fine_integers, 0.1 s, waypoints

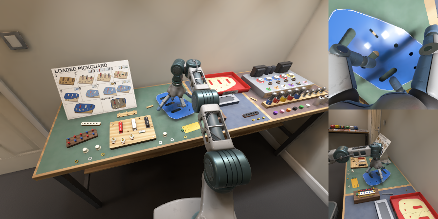R 706 55 32, 0 0 -100, -89 -45 0, 50, tips 0 -34 130, 124 0 138, 0 34 130, -124 0 138. Base. Head -3 44. Camera 22 159 650, 72 -3 -69, -5 -100 0
70650,5502,3179,-26755,16404,50,4961,0,-3429,13035,12375,0,13804,0,3432,12985,-12379,0,13830,0,0,0,-463,7674

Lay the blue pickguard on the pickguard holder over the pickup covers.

70697,5553,164,-26738,16437,49,5011,0,-3482,13033,12383,0,13795,0,3472,13042,-12371,0,13838,-2,0,0,-309,7705
